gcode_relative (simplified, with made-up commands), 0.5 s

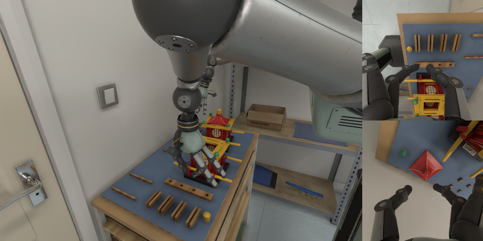R 690 -344 159, 24 21 -95, -63 77 1, 45, tips 0 -32 145, 23 102 129, 0 30 146, -23 102 129. L 419 257 188, 0 0 -100, 100 -9 0, 14, tips 0 17 145, 23 -99 133, 0 -15 146, -23 -103 129. Base. Camera 188 670 556, 48 -79 -39, -86 -51 -5

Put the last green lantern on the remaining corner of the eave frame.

T1 G91 G1 X11.2 Y-58.9 Z-71.0 A2.4 B0.9 C-7.0 S44.6
T2 G91 G1 X-0.1 Y-0.4 Z0.1 A0.0 B0.0 C0.0 S14.4
